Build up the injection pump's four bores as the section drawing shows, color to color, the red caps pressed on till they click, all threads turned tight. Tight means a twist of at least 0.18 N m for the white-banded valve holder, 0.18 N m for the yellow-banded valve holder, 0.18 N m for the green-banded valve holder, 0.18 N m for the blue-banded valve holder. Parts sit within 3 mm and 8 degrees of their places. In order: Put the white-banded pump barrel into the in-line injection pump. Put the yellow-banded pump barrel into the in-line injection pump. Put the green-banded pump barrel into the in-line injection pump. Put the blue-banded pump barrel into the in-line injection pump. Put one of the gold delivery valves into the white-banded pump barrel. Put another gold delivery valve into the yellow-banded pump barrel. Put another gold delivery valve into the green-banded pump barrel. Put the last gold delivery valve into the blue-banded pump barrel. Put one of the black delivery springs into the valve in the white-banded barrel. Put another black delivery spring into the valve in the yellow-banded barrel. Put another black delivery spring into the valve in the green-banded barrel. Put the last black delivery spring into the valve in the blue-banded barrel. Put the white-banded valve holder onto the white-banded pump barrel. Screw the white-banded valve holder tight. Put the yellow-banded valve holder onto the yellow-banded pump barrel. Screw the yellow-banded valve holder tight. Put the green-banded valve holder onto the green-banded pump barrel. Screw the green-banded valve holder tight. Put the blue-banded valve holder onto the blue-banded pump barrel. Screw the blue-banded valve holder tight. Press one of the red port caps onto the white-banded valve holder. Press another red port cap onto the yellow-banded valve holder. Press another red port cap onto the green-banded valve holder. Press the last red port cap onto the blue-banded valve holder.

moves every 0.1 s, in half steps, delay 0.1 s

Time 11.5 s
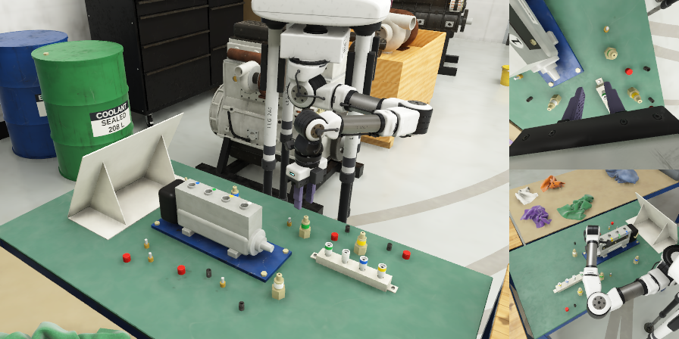C529 R540665491500600501574500567036e615617538

R580536436e516522523
R580534436e513520519
R577536438e510516516
R559542452e505518509
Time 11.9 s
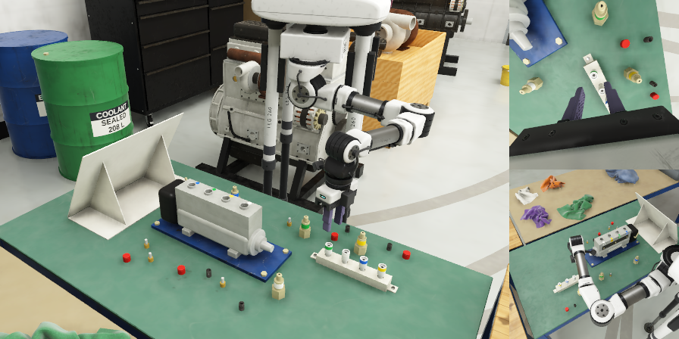C529 R558673477500600501574500567036e618621542

R538546469e502520505
R517540486e499518502
R504528495
R500518500
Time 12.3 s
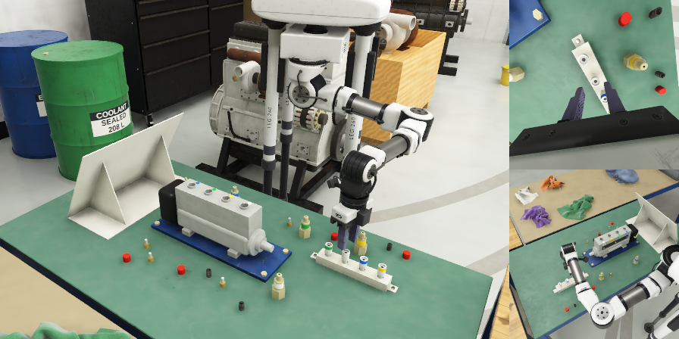C529 R563681473500600501574500567036e619625543

hold
R500502500
hold
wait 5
R501512503
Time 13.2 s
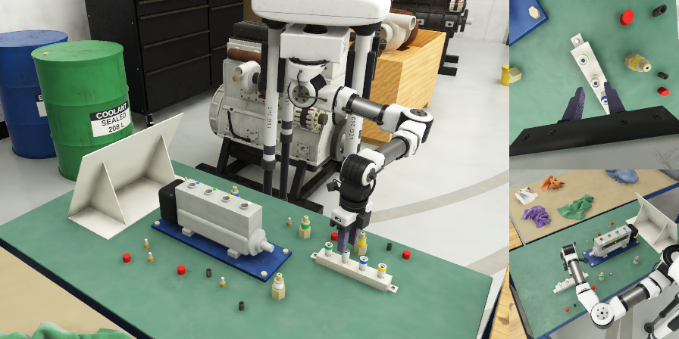C529 R563682473500600500574500567036e619626543

R501524507
R499526506
R499520502
R500512500
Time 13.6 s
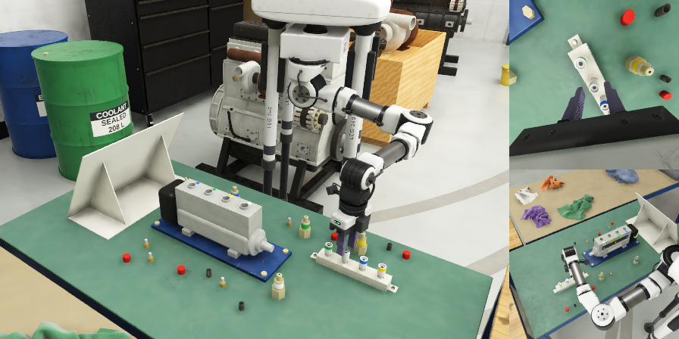C529 R563686474500600500574500567036e619628544

R500506500
hold
hold
R500500500500500500464
hold
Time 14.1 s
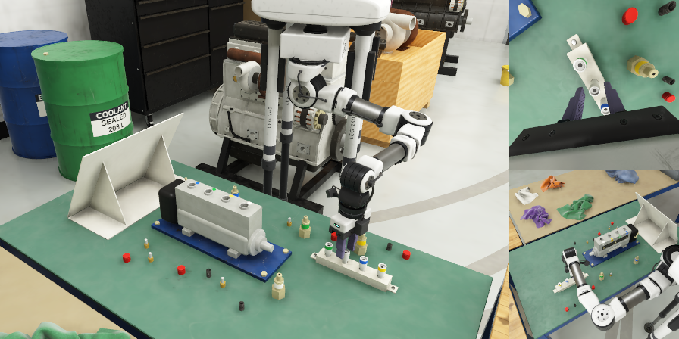C529 R563688474500600500574500567036e619628544

hold
hold
hold
hold
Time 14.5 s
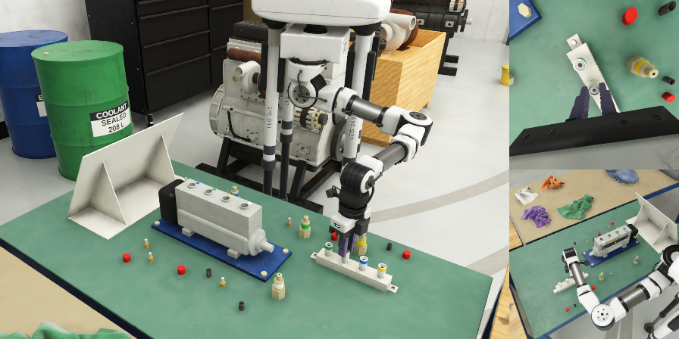C529 R563688474500600500574500567019e619628544

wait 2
R500482500
R500460500
R498430499
R491410500
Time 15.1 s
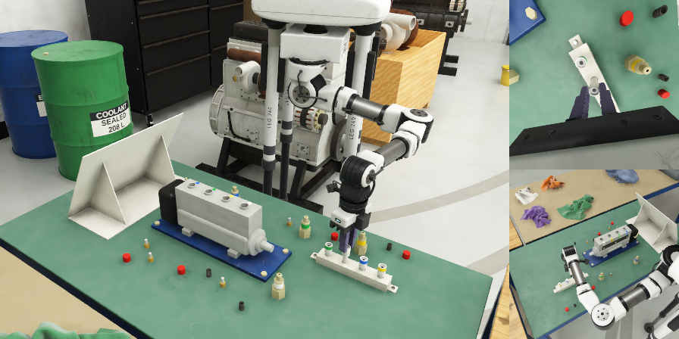C529 R563679474500600500574500567019e619624544

R464414507e490466482
R433430516e477476468
R414446520e472472461
R406454523e466474454
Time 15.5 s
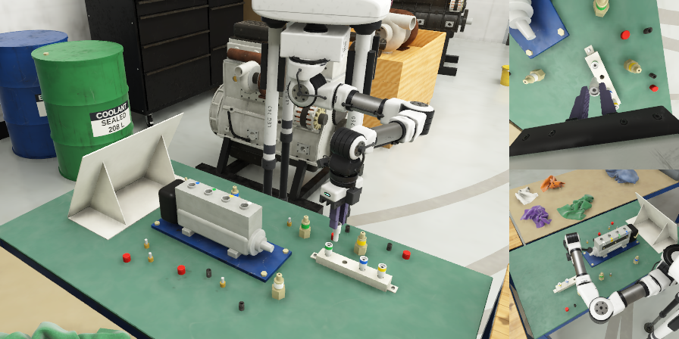C529 R551663477500600500574500567019e615617537

R405456525
R404456522
R404458522
R404458522e447450458
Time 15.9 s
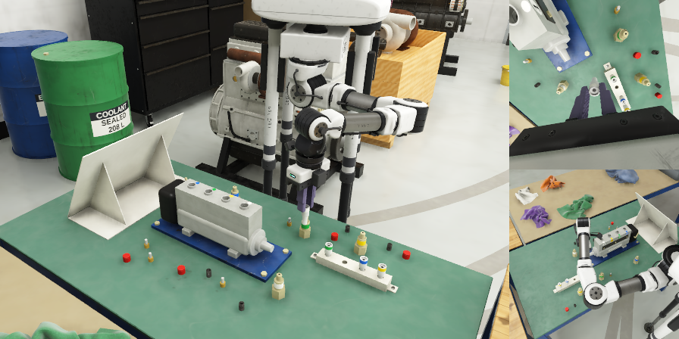C529 R530654481500600500574500567019e605611527

R406458523e444434463
R406456523
R406456523
R409462522
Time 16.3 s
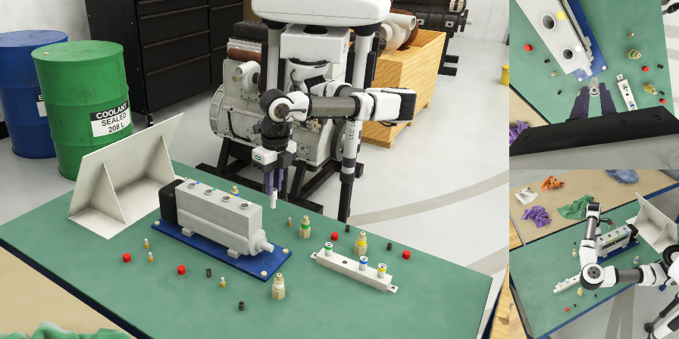C529 R509645486500600500574500567019e591599518

R424476518
R441494513
R468510507
R488518503
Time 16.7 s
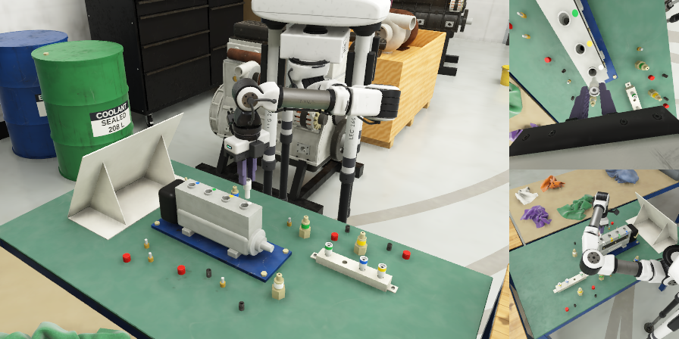C529 R496643489500600500574500567019e581597513

R497516501
R500508500
hold
hold
